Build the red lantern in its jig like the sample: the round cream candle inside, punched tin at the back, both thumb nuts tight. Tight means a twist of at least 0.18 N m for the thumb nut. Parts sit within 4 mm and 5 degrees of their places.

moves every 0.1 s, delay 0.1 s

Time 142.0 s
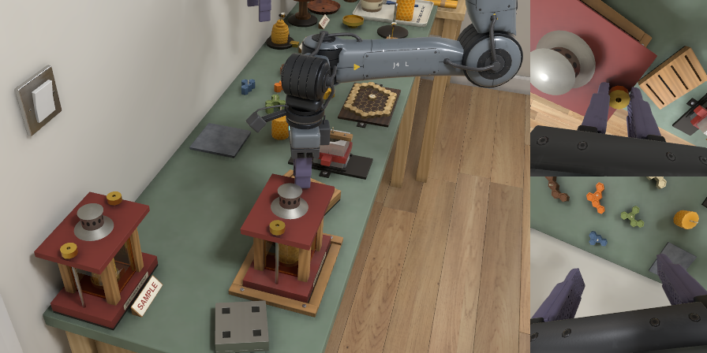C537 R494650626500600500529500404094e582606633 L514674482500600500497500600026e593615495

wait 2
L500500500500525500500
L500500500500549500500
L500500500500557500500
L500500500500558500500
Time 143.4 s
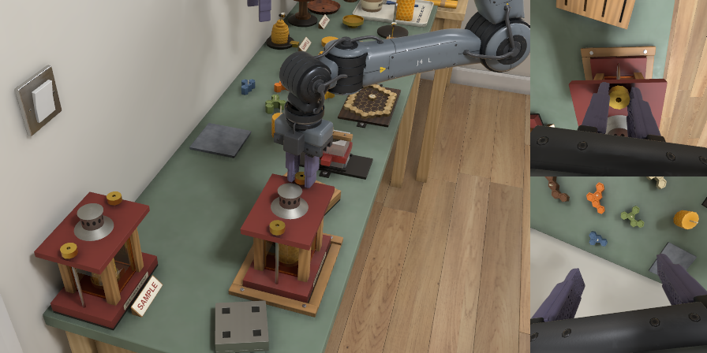C537 R494650626500600500529500404094e582606633 L515675482500600500571500430026e601614507

L500500500500558500500
L500500500500558500500
L500500500500558500500
L500500500500558500500
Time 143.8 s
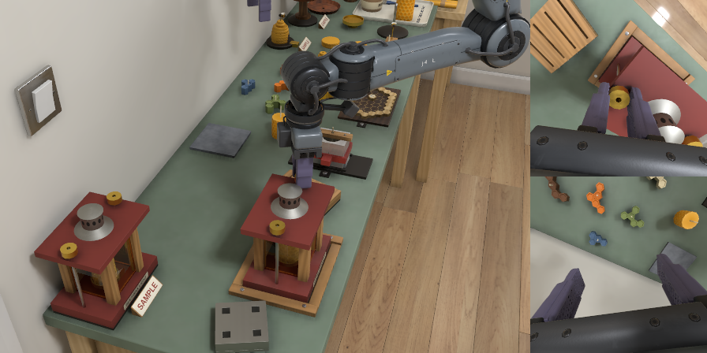C537 R494650626500600500529500404094e582606633 L515675482500600500490500400026e600614511

L500500500500558500500
L500500500500558500500
L500500500500558500500
L500500500500558500500
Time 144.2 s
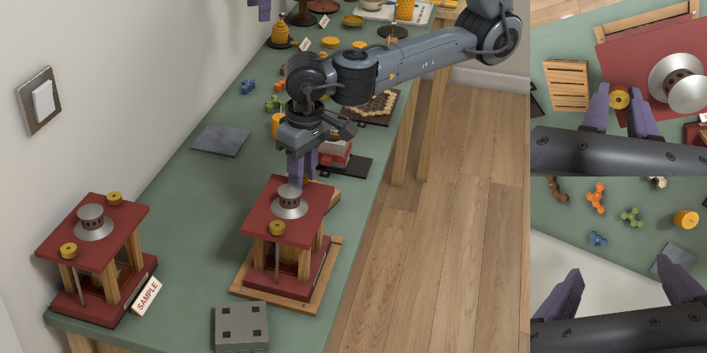C537 R494650626500600500529500404094e582606633 L515675482500600500416500445026e597614513

L500500500500558500500
L500500500500558500500
L500500500500558500500
L500500500500558500500
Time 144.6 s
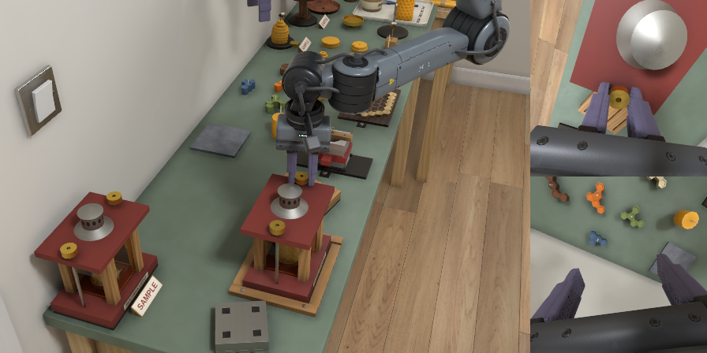C537 R494650626500600500529500404094e582606633 L515675482500600500402500520026e593615515

L500500500500558500500
L500500500500558500500e489501503
L500500500500558500500e496500501
L500500500500554500510e497500501
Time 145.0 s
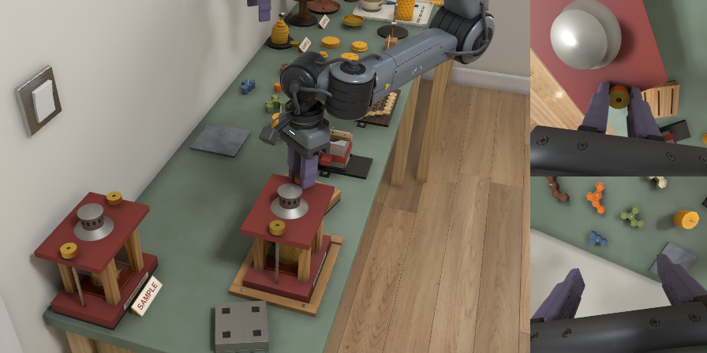C537 R494650626500600500529500404094e582606633 L514675482500600500464500593026e587615517

L500500500500536500507
L500500500500515500500
L500500500500504500500
hold
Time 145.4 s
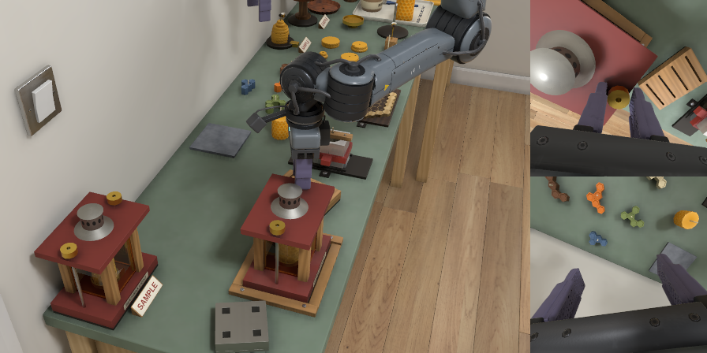C537 R494650626500600500529500404094e582606633 L514675482500600500497500600033e586615517

hold
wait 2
L500500500500475500500
L500500500500451500500
L501500500500443500500
